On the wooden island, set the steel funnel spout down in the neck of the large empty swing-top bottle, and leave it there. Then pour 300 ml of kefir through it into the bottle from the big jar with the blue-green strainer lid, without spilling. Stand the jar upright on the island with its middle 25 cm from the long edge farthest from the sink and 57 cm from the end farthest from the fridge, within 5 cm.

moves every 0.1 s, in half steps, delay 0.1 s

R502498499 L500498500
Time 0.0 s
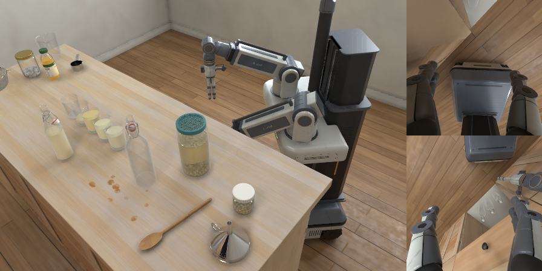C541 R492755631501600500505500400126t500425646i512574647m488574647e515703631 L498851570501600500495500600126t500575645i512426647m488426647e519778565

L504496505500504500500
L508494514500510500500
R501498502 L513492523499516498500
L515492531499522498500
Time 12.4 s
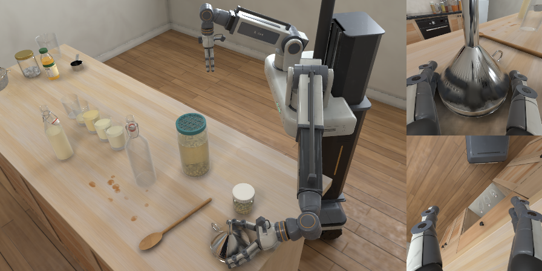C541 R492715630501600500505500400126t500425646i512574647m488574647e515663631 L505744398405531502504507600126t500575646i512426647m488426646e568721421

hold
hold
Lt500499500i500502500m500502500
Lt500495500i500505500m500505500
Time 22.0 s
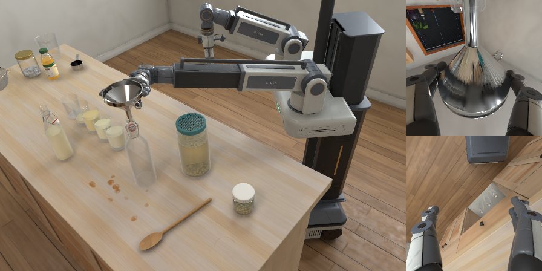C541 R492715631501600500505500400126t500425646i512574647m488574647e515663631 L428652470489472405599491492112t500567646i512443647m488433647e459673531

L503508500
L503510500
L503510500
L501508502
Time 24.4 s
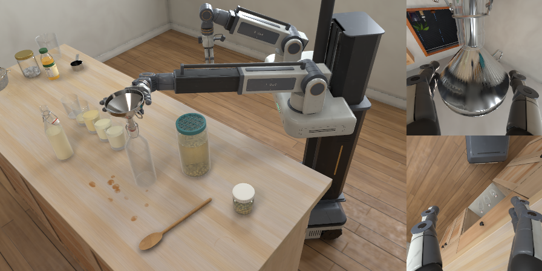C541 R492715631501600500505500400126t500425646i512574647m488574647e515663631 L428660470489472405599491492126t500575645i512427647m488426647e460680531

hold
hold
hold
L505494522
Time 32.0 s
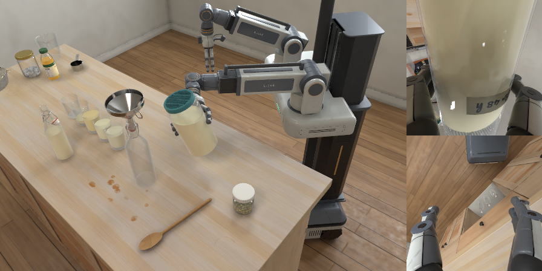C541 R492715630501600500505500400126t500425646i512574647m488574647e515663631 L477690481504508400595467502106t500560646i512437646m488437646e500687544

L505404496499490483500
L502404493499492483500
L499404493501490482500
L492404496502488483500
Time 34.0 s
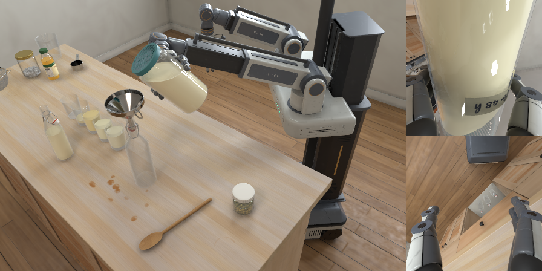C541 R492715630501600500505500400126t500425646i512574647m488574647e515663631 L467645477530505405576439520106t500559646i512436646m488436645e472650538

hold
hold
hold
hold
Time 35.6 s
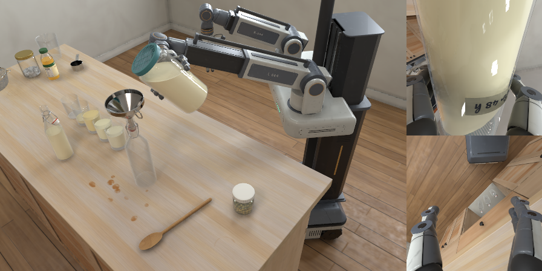C541 R492715630501600500505500400126t500425646i512574647m488574647e515663631 L467645477530505405576439520106t500559646i512436646m488436645e472650538

hold
hold
hold
hold
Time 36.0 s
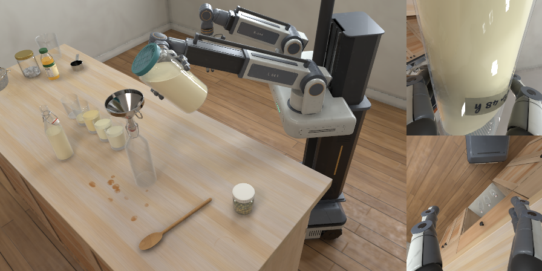C541 R492715630501600500505500400126t500425646i512574647m488574647e515663631 L467645477530505405576439520106t500559646i512436646m488436645e472650538

hold
hold
hold
hold
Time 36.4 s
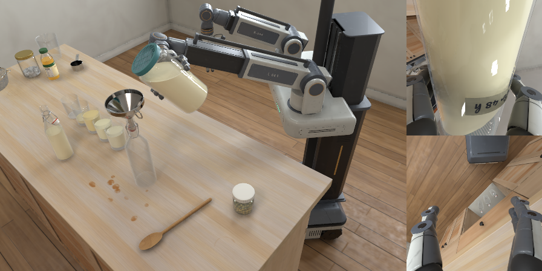C541 R492715630501600500505500400126t500425646i512574647m488574647e515663631 L467645477530505405576439520106t500559646i512436646m488436645e472650538

hold
hold
hold
hold
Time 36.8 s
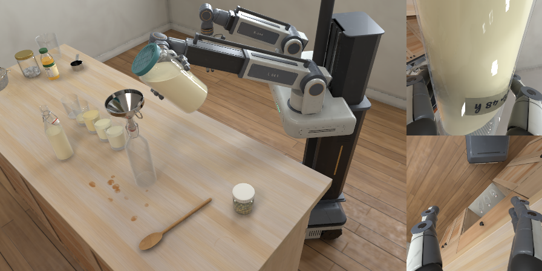C541 R492715630501600500505500400126t500425646i512574647m488574647e515663631 L467645477530505405576439520106t500559646i512436646m488436645e472650538

hold
hold
hold
hold
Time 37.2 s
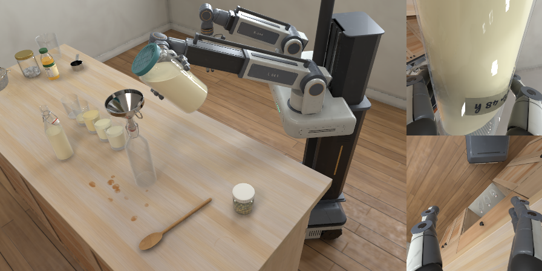C541 R492715630501600500505500400126t500425646i512574647m488574647e515663631 L467645477530505405576439520106t500559646i512436646m488436645e472650538

hold
hold
hold
hold
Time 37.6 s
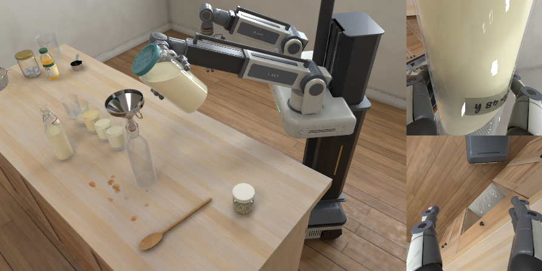C541 R492715630501600500505500400126t500425646i512574647m488574647e515663631 L467645477530505405576439520106t500559646i512436646m488436645e472650538

hold
hold
hold
hold
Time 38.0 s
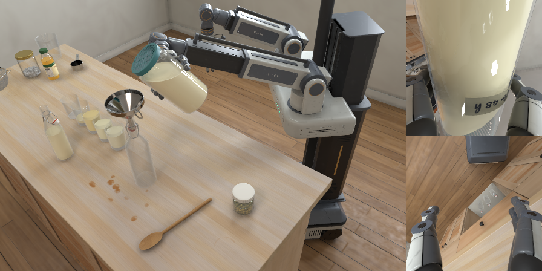C541 R492715630501600500505500400126t500425646i512574647m488574647e515663631 L467645477530505405576439520106t500559646i512436646m488436645e472650538

hold
hold
hold
hold
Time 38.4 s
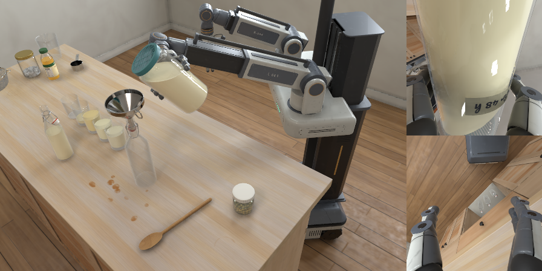C541 R492715630501600500505500400126t500425646i512574647m488574647e515663631 L467645477530505405576439520106t500559646i512436646m488436645e472650538

hold
hold
hold
hold
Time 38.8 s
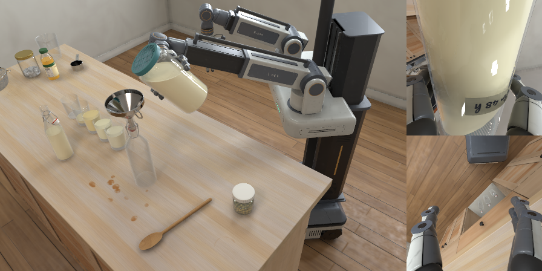C541 R492715630501600500505500400126t500425646i512574647m488574647e515663631 L467645477530505405576439520106t500559646i512436646m488436645e472650538

hold
hold
hold
hold
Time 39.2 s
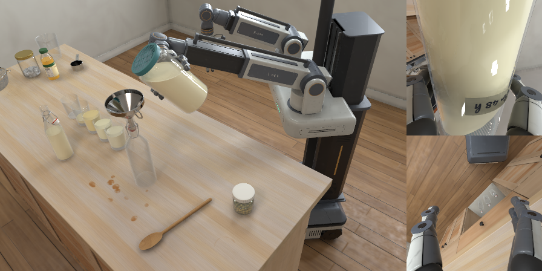C541 R492715630501600500505500400126t500425646i512574647m488574647e515663631 L467645477530505405576439520106t500559646i512436646m488436645e472650538

hold
hold
hold
hold
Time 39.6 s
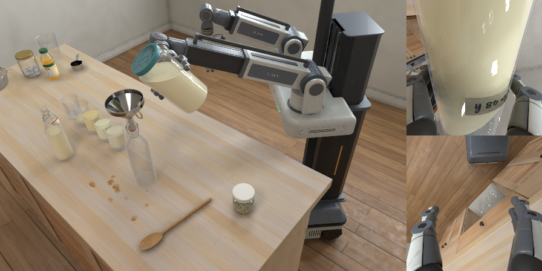C541 R492715630501600500505500400126t500425646i512574647m488574647e515663631 L467645477530505405576439520106t500559646i512436646m488436645e472650538

hold
hold
hold
hold
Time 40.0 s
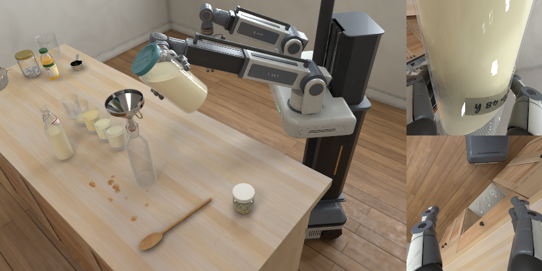C541 R492715630501600500505500400126t500425646i512574647m488574647e515663631 L467645477530505405576439520106t500559646i512436646m488436645e472650538

hold
hold
hold
hold
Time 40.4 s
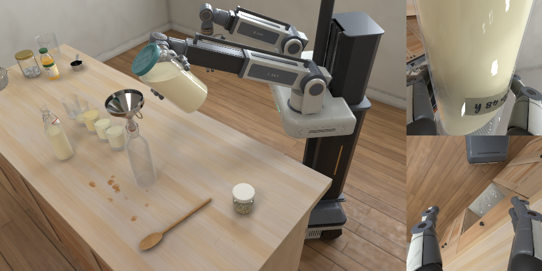C541 R492715630501600500505500400126t500425646i512574647m488574647e515663631 L467645477530505405576439520106t500559646i512436646m488436645e472650538

hold
hold
hold
hold
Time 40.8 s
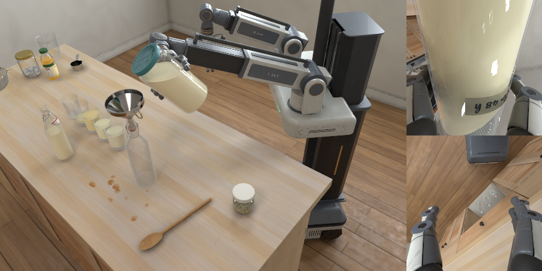C541 R492715630501600500505500400126t500425646i512574647m488574647e515663631 L467645477530505405576439520106t500559646i512436646m488436645e472650538

hold
hold
hold
hold
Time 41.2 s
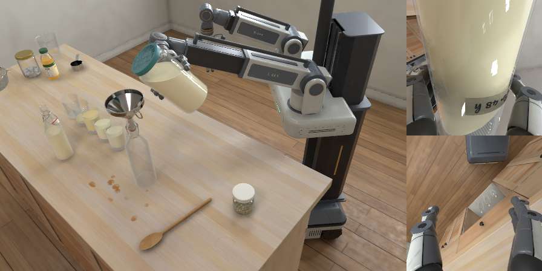C541 R492715630501600500505500400126t500425646i512574647m488574647e515663631 L467645477530505405576439520106t500559646i512436646m488436645e472650538

hold
hold
hold
hold
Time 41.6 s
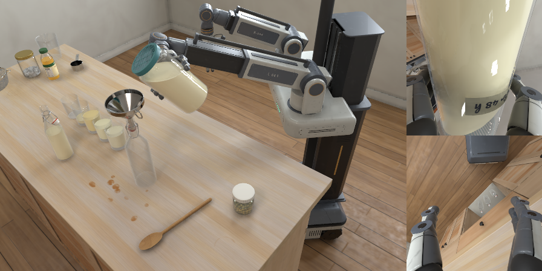C541 R492715630501600500505500400126t500425646i512574647m488574647e515663631 L467645477530505405576439520106t500559646i512436646m488436645e472650538

hold
hold
hold
hold
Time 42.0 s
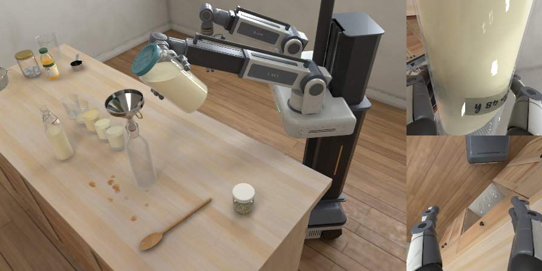C541 R492715630501600500505500400126t500425646i512574647m488574647e515663631 L467645477530505405576439520106t500559646i512436646m488436645e472650538

hold
hold
hold
hold
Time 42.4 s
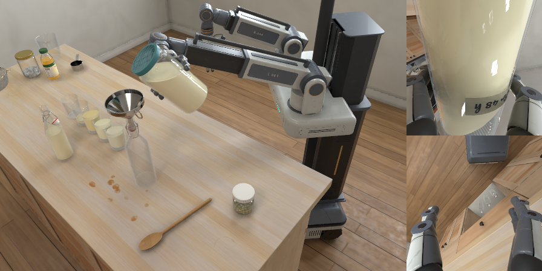C541 R492715630501600500505500400126t500425646i512574647m488574647e515663631 L467645477530505405576439520106t500559646i512436646m488436645e472650538

hold
hold
hold
hold
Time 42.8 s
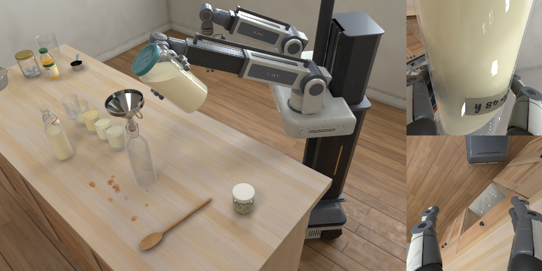C541 R492715630501600500505500400126t500425646i512574647m488574647e515663631 L467645477530505405576439520106t500559646i512436646m488436645e472650538

hold
hold
hold
hold
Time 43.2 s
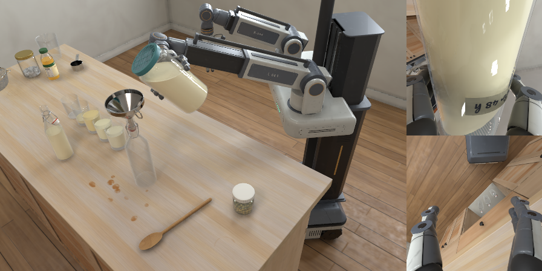C541 R492715630501600500505500400126t500425646i512574647m488574647e515663631 L467645477530505405576439520106t500559646i512436646m488436645e472650538

L503490503502500496500
L500492503504500492500
L497496503504500486500
L496502501506500482500
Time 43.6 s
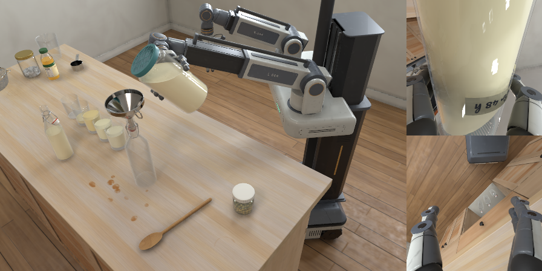C541 R492715630501600500505500400126t500425646i512574647m488574647e515663631 L466646477530505405573435519106t500559646i512436646m488436645e472651538

L494502502505500481500
L493498501505500481500
L493492501505500481500
L494488499508500481500t500467499i500533502
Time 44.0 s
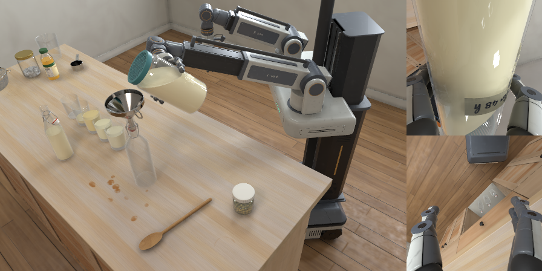C541 R492715630501600500505500400126t500425646i512574647m488574647e515663631 L464648477530504405564425517106t500558646i512435645m488435645e469653537

L494486499508500481500
L493482501506500479500
L496482501506500482500
L500482503504500486500
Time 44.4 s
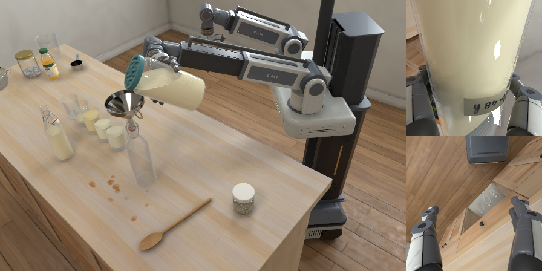C541 R492715630501600500505500400126t500425646i512574647m488574647e515663631 L462647476531504405553416513106t500557646i512434645m488435644e467652537

L505484503502500490500
L505484503502500493500
L505486503502500496500
L503486503502500496500
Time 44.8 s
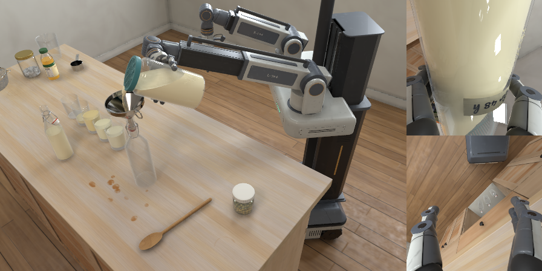C541 R492715630501600500505500400126t500425646i512574647m488574647e515663631 L462646476531504405549414512106t500557646i512434645m488434644e467652537

hold
hold
L505488503500500497500
hold
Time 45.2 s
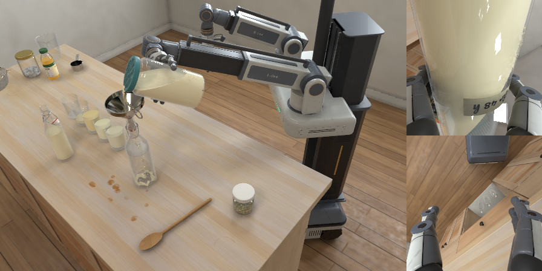C541 R492715630501600500505500400126t500425646i512574647m488574647e515663631 L461646476531504405548413512106t500556646i512434645m488434644e467652537

L505486503502500496500
hold
hold
hold
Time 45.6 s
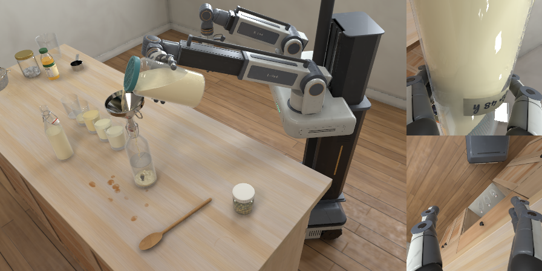C541 R492715630501600500505500400126t500425646i512574647m488574647e515663631 L462646476531504405547412512106t500556646i512434645m488434644e467651537

L504488502500500497500
hold
L505488503502498496500
hold
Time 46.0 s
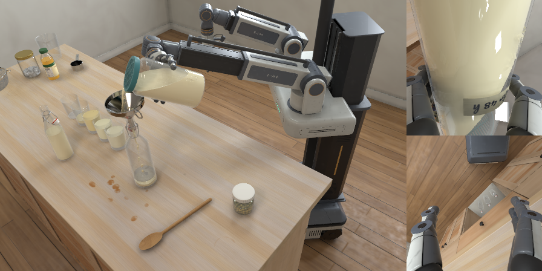C541 R492715630501600500505500400126t500425646i512574647m488574647e515663631 L462646476531503405545412512106t500556646i512434645m488434644e467652537

hold
L504486502
L504486502500500497500
hold
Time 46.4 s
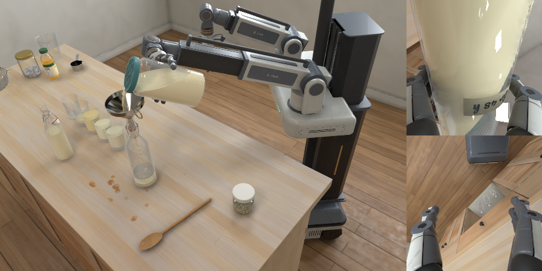C541 R492715630501600500505500400126t500425646i512574647m488574647e515663631 L462646476532503405545411512106t500556646i512434645m488434644e466651537

L504488505502500496500
hold
hold
hold
